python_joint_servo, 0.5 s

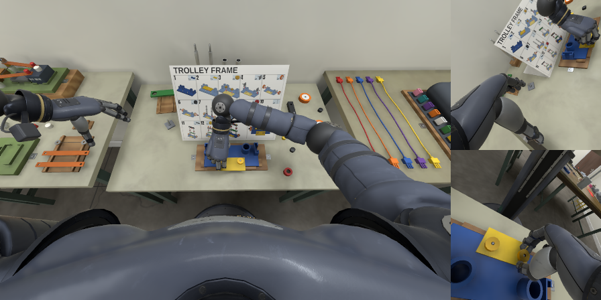R joints 55 13 -77 88 92 -98 -97, 356 10 44, 0 0 -100, -99 16 0, 23, tips 15 27 124, 24 66 125, 6 65 125, -10 40 66, -21 39 60. L joints 87 101 -88 129 99 -53 -16, 380 351 223, 0 0 -100, -77 64 0, 96, tips 15 12 123, 21 -106 124, 4 -106 125, -13 -107 122, -28 -104 102. Torso joints 642. Base. Head 0 63. Camera 113 1 613, 45 0 -89, 0 -100 0
right.servo_j([0.957, 0.225, -1.339, 1.532, 1.610, -1.710, -1.697])
right.gripper.move(0.023)
right.move_thumb(0.015, 0.027, 0.124)
right.move_index(0.024, 0.066, 0.125)
right.move_middle(0.006, 0.065, 0.125)
right.move_ring(-0.010, 0.040, 0.066)
right.move_little(-0.021, 0.039, 0.060)
left.servo_j([1.520, 1.770, -1.542, 2.245, 1.731, -0.920, -0.275])
left.gripper.move(0.096)
left.move_thumb(0.015, 0.012, 0.123)
left.move_index(0.021, -0.106, 0.124)
left.move_middle(0.004, -0.106, 0.125)
left.move_ring(-0.013, -0.107, 0.122)
left.move_little(-0.028, -0.104, 0.102)
torso.move(0.642)
base.move(0.000, 0.000, 0.000)
head.move(-0.001, 1.100)

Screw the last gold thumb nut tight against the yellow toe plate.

right.servo_j([0.881, 0.388, -1.271, 1.711, 1.548, -1.422, -1.232])
right.gripper.move(0.003)
right.move_thumb(0.018, 0.051, 0.116)
right.move_index(0.022, 0.054, 0.122)
right.move_middle(0.006, 0.054, 0.121)
right.move_ring(-0.010, 0.040, 0.064)
right.move_little(-0.021, 0.039, 0.058)
left.servo_j([1.522, 1.772, -1.540, 2.246, 1.734, -0.924, -0.276])
torso.move(0.641)
